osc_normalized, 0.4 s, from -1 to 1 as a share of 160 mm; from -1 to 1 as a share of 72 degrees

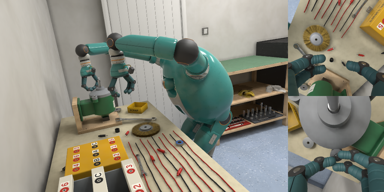R 606 -70 985, -7 10 -99, 87 50 -1, 0, tips 0 -9 129, 12 12 132, -12 0 127. L 488 276 1020, 1 0 -100, 86 51 1, 38, tips 0 28 129, 12 -27 130, -12 -27 130. Base. Camera 631 1170 1282, -25 -92 -29, -95 29 -12

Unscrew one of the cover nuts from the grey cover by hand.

[0.018, 0.025, 0.000, 0.041, -0.066, 0.651, 1.00, 0.000, 0.000, 0.000, 0.000, 0.000, 0.000, 0.000, 0.000, 0.000, 0.000, 0.000, 0.000, 0.000, 0.000, 0.000, 0.40, 0.000, 0.000, 0.000, 0.000, 0.000, 0.000, 0.000, 0.000, 0.000, 0.000, 0.000, 0.000]
